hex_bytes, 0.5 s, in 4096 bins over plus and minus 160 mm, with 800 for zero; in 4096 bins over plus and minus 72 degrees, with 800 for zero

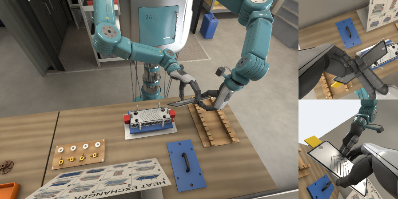R 184 522 409, 17 72 -67, 47 -66 -59, 71, tips 15 3 124, 24 89 125, 7 89 125. L 226 507 399, -52 66 54, -15 -70 70, 5, tips 15 -40 124, 24 -60 125, 7 -59 125. Base. Camera 733, 1 79 62, 100 -2 0

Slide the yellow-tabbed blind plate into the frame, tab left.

5C561D83F97F8308C06B28008008008008008008008008005B99767C09256D8974A4A7FE8B58007FF783800801777800800800800
